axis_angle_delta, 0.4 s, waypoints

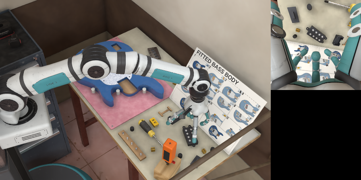R 754 -186 125, 0 0 -100, 43 90 0, 101, tips 0 -118 129, 110 -35 131, 21 30 147, 13 -17 96, -34 -11 147. Base. Camera 231 -989 1354, 21 64 -74, 94 -33 -2

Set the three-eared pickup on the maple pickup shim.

position: -0.1 0.0 -6.4; gripper: 10.2; index: 0.2 -0.1 -0.2; middle: 0.0 0.0 0.0; ring: 0.0 0.0 0.0; little: 0.0 0.0 0.0
